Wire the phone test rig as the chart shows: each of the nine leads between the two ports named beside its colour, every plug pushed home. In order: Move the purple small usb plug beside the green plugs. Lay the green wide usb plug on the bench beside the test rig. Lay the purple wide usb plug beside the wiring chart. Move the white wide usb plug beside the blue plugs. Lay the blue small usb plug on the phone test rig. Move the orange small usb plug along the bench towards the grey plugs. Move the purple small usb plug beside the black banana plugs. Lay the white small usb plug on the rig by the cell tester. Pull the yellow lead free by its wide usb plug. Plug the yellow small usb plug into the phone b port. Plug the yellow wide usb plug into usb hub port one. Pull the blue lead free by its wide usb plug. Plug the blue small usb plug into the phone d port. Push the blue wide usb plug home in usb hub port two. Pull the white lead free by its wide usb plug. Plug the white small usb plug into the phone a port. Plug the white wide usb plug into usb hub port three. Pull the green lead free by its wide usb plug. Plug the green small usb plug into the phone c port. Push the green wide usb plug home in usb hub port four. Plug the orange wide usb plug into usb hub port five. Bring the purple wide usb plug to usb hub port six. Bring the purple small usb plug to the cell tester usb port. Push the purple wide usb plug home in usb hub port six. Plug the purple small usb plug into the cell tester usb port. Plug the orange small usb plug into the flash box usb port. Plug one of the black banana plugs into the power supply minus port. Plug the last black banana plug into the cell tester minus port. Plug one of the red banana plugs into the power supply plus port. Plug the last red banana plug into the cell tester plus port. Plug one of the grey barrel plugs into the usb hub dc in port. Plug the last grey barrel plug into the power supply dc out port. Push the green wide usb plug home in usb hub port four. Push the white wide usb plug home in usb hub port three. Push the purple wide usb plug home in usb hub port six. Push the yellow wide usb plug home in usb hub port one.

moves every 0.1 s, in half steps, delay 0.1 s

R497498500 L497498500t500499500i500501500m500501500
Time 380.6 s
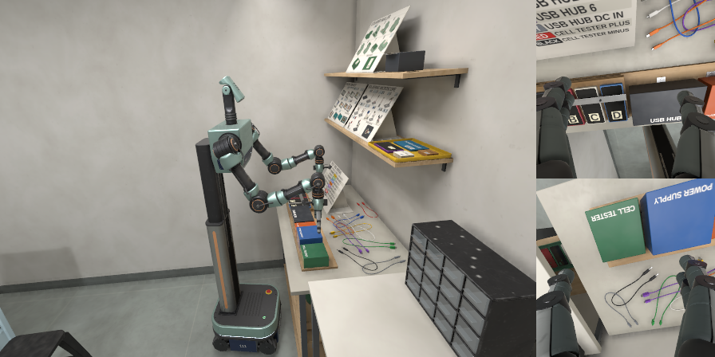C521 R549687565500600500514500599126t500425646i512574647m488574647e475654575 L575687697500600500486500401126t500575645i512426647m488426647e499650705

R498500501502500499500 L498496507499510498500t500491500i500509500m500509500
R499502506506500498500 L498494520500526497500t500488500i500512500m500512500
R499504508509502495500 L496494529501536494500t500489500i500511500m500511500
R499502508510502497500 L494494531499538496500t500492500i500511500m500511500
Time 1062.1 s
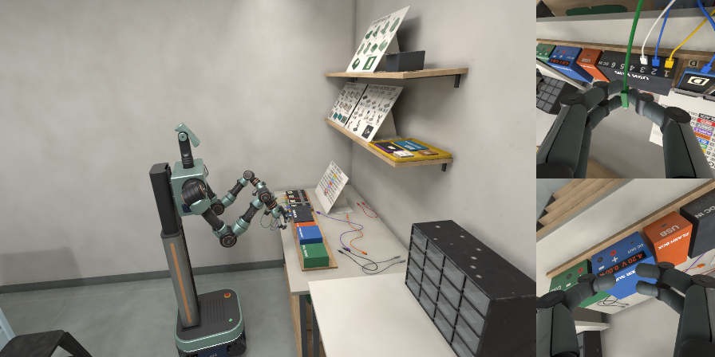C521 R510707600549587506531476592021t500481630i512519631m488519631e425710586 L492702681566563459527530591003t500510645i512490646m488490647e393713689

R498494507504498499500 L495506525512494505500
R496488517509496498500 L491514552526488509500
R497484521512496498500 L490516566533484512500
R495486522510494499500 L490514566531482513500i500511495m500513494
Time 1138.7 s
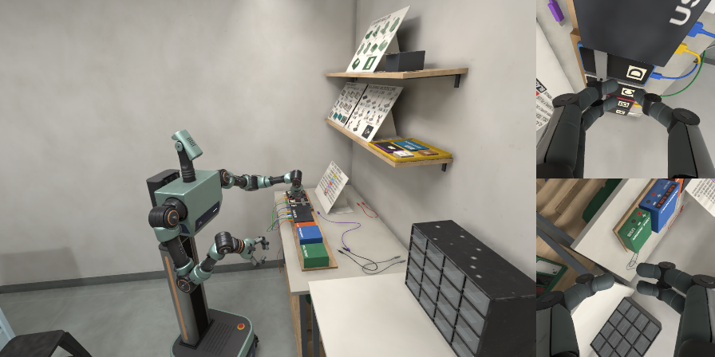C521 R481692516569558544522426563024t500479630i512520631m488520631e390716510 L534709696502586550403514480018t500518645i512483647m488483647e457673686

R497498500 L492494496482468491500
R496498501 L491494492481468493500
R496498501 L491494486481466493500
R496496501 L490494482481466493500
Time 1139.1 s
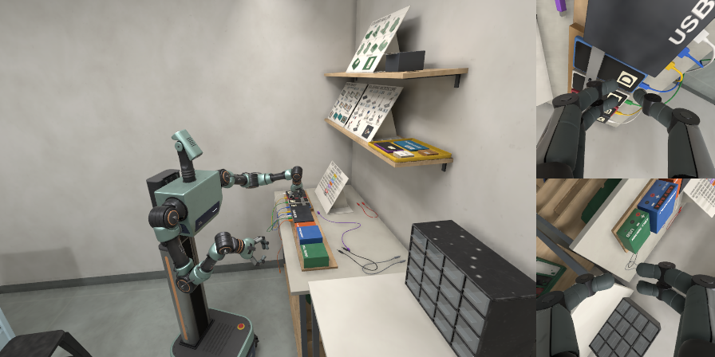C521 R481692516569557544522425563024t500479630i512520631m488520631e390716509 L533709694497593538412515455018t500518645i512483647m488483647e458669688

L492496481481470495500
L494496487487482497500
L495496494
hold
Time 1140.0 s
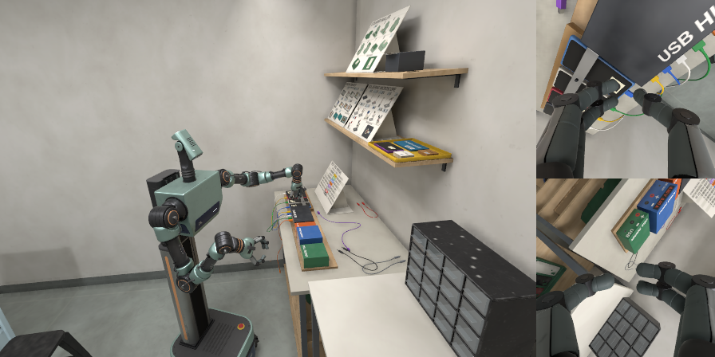C521 R481692516569557544522425563024t500479630i512520631m488520631e390716510 L532708691494596527422512439018t500518645i512483647m488483647e458667689

L496498498
R496498498 L493498498
hold
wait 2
B500501499
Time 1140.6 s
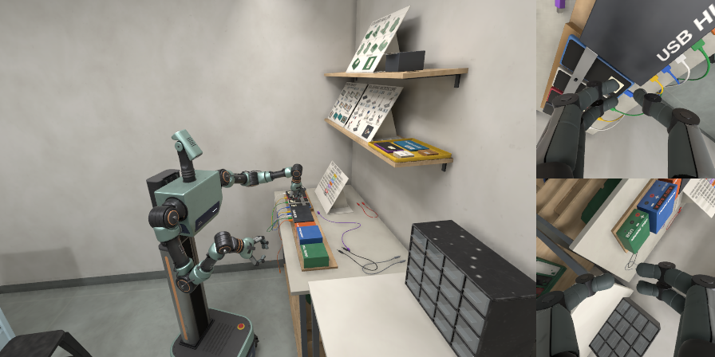C521 R481692516569557544522425563024t500479630i512520631m488520631e390716509 L531708691494596527422512439018t500518645i512483647m488483647e458666689

B501509490
B502524473
R500498503500498500500 L500500503 B503539455
B505550444
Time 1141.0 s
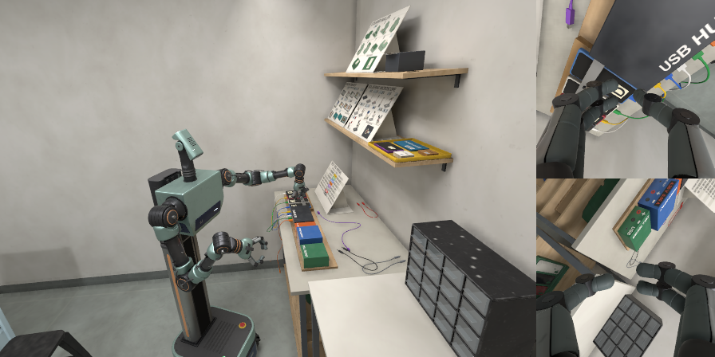C521 R479692515571557541524425561024t500479630i512520631m488520631e390716513 L539707687496596528419513443018t500518645i512483647m488483647e463666690

B506554440
B505551443
B503539455
B502524472
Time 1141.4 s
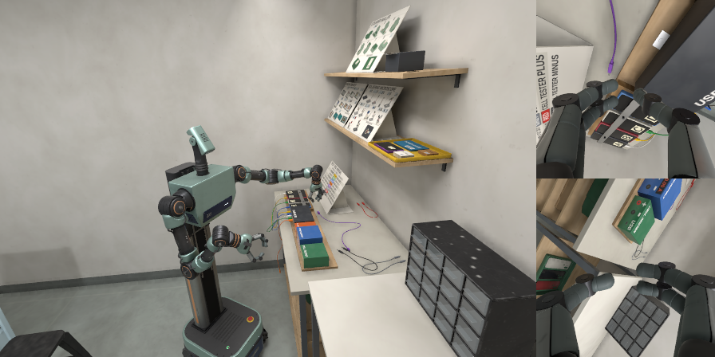C521 R480692521576558529534426557024t500479630i512520631m488520631e389716530 L567710681499596527410511457018t500518645i512483647m488483647e491667693

hold
hold
hold
hold
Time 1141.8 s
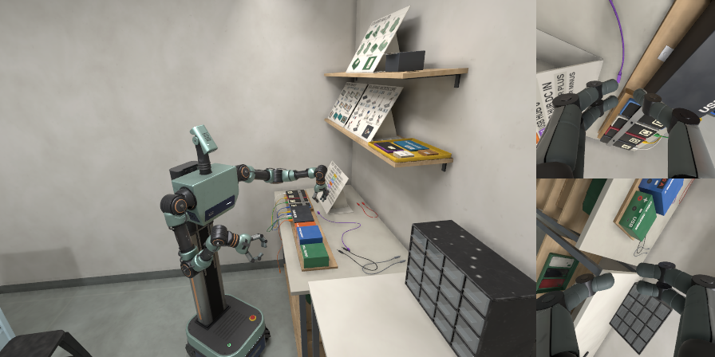C521 R479692520577557527536425556024t500479630i512520631m488520631e388716534 L571708676501596528409512461018t500518645i512483647m488483647e500666693

hold
hold
hold
hold
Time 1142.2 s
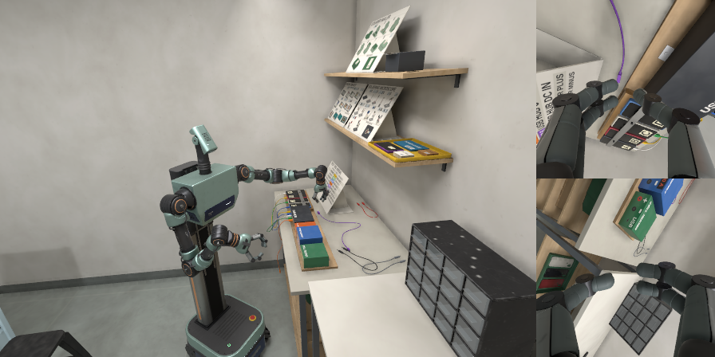C521 R479692520577558527536425556024t500479630i512520631m488520631e389716535 L571709677501596527409512460018t500518645i512483647m488483647e499666693

L489516512500492503500i500501500
L489540525499482506500t500498499i500502499m500502499
L503548531498480504500t500501500i500501500m500500501
L520540527496484501500t500497499i500502499m500502499
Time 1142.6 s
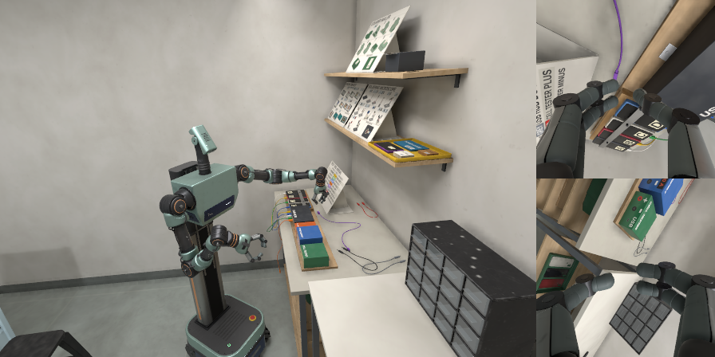C521 R479692520577557527536425556024t500479630i512520631m488520631e389716535 L570714680496596527412509453017t500518645i512484646m488484646e499667693

L516522516496490498500t500494499i500504499m500505499
Lt500500501i500499501m500499500
Li500498501m500498501
Li500498501
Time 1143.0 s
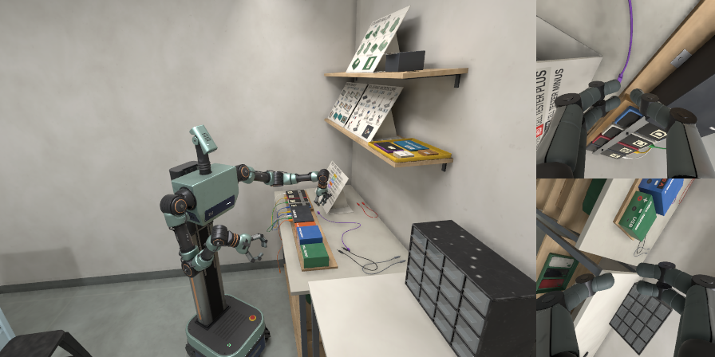C521 R479692520577557527536425556024t500479630i512520631m488520631e389716535 L573719683495597524415509448013t500515645i512485646m488485646e500670690

L497500503500502500500
L498514517500514503500
L497528531498526504500
L495532538497534505500
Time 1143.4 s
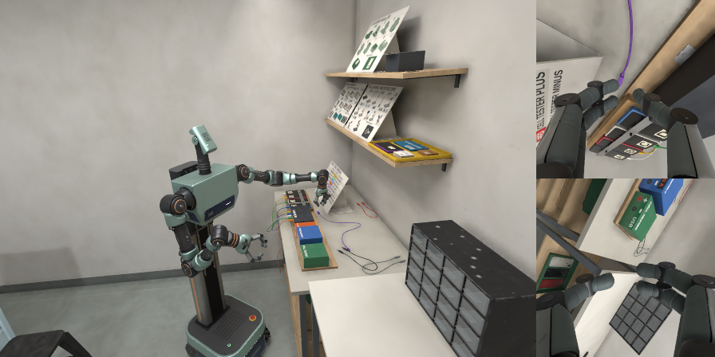C521 R479692520577557527536425556024t500479630i512520631m488520631e389716535 L573721685495597525412507453016t500517646i512484647m488484647e499670691

L495532538497534505500
L496536532497528505500
L497538521498518504500
L498538510500510503500
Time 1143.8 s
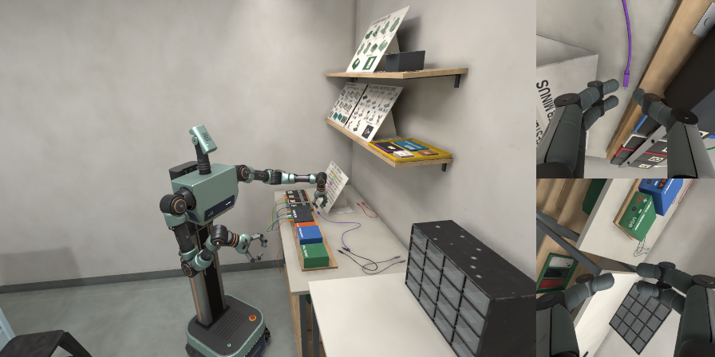C521 R479692520577557527536425556024t500479630i512520631m488520631e389716535 L573729693496597523404502473016t500517646i512484647m488484647e497669694

L497534503
R497498500 L497520500
hold
hold
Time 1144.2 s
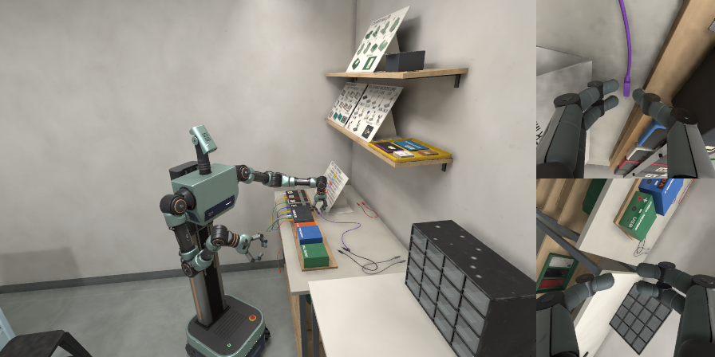C521 R479692520577557527536425556024t500479630i512520631m488520631e389716535 L573735693496597523403501476016t500517646i512484647m488484647e497672692

hold
L498502501500500503500t500499500i500501500m500501500
L498508501498498507500t500496499i500503499m500504499
L497512500496498508500t500499500i500501500m500501500
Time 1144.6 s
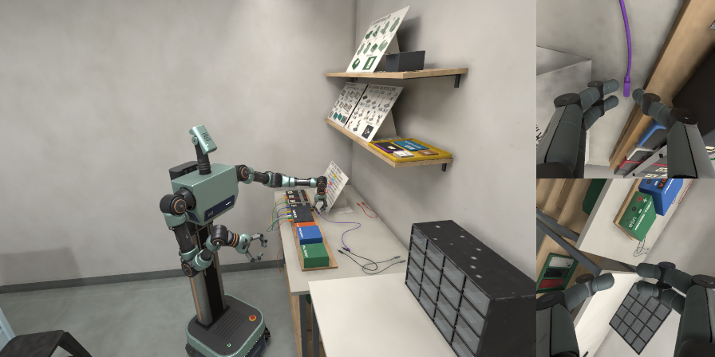C521 R479692520577557527536425556024t500479630i512520631m488520631e389716535 L573736694494597523403500476016t500517646i512484647m488484647e497673692

L499512498498500507500i500501500m500501500
L497510500
L496508498
L496506501500500500500
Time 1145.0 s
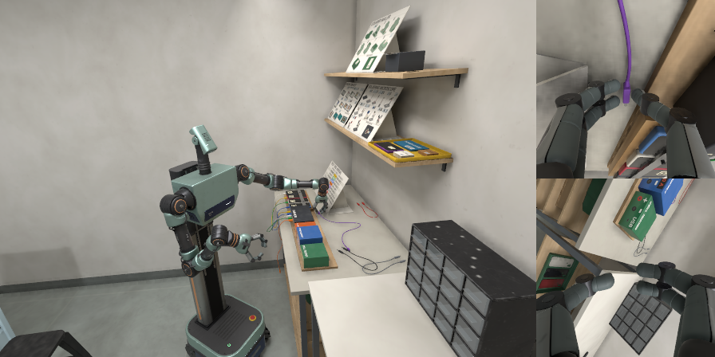C521 R479692520577557527536425556024t500479630i512520631m488520631e389716535 L573739694490597521403496476013t500516645i512485647m488486647e499675687

L497506500
hold
hold
hold
Lt500495500i500504500m500505500
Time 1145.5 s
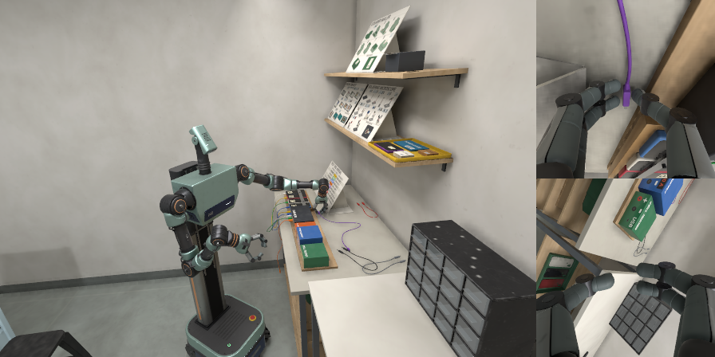C521 R479692520577557527536425556024t500479630i512520631m488520631e389716535 L573740694490597521403495476013t500516645i512486646m488486647e500676686

hold
Lt500495500i500504500m500505500
Lt500495500i500504500m500505500
Lt500500499i500505500m500500499
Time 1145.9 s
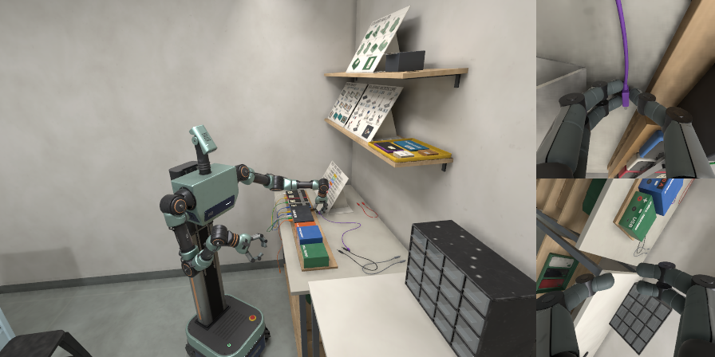C521 R479692520577557527536425556024t500479630i512520631m488520631e389716535 L573740694490597521403495476006t500512646i512489646m488489647e500676686

Lt500496498i500502499m500504498
Lt500493497i500504498m500506498
hold
hold
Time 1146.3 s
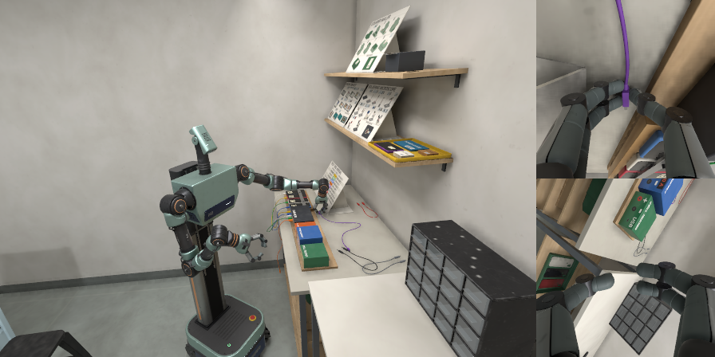C521 R479692520577557527536425556024t500479630i512520631m488520631e389716535 L573740694490597521403495476004t500511646i512490646m488490647e500676686

hold
L499498496
L502496490
L506496485
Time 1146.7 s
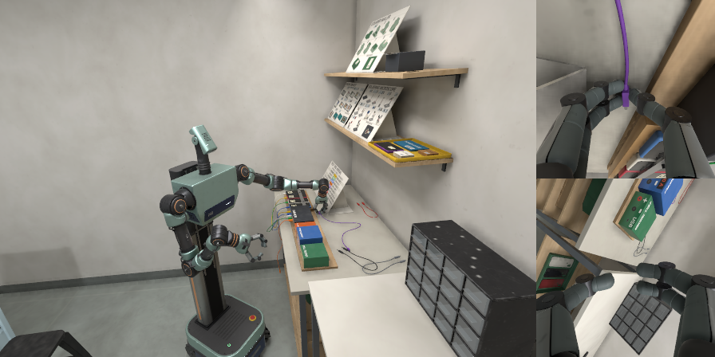C521 R479692520577557527536425556024t500479630i512520631m488520631e389716535 L573740693490597521403495476004t500511646i512490646m488490647e500676686

L506496485
L505498488
L504498489
L502498493
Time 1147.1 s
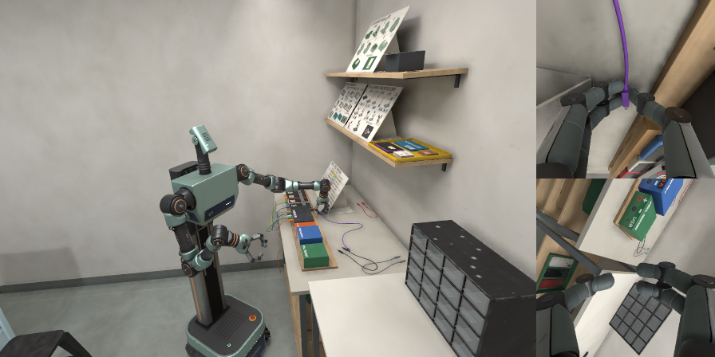C521 R479692520577557527536425556024t500479630i512520631m488520631e389716535 L575740690490597521403495475004t500511646i512490646m488490647e501677683

hold
hold
Li500503499m500505498
Lt500497499i500501500m500502499
L497498500t500502500i500497500m500497499
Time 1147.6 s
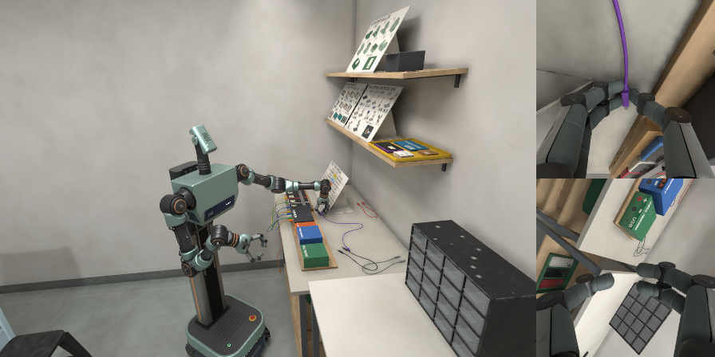C521 R479692520577557527536425556024t500479630i512520631m488520631e389716535 L575740690490597521403495476004t500511646i512490646m488490647e502678682

Lt500506500i500494500m500494499
Lt500506500i500494500m500494499
Lt500505500i500494501
Lt500502500i500495501m500498500
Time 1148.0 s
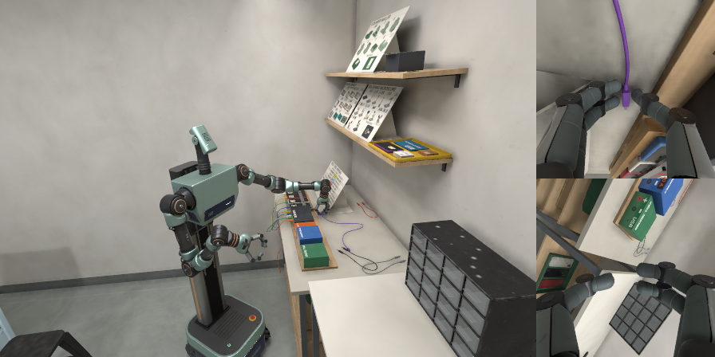C521 R479692520577557527536425556024t500479630i512520631m488520631e389716535 L575740690490597521403495476014t500517646i512486646m488484646e502678682

Li500495501
L498498501500500497500
L496500501506498485500
L492500499507498474500
L490500498505500481500
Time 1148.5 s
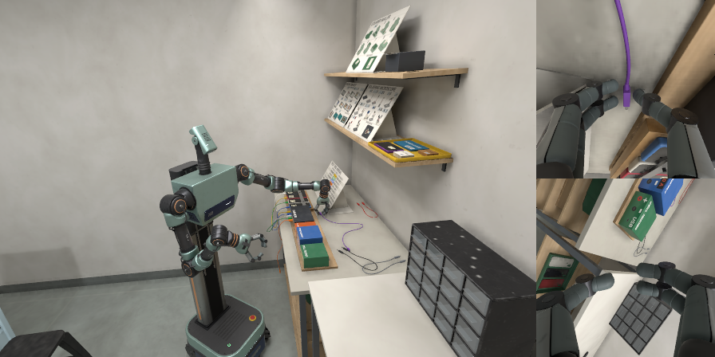C521 R479692520577557527536425556024t500479630i512520631m488520631e389716535 L576740690494597523403500475017t500518646i512483646m488483646e500678684

hold
Li500502500
hold
Lt500496500i500505500m500503500
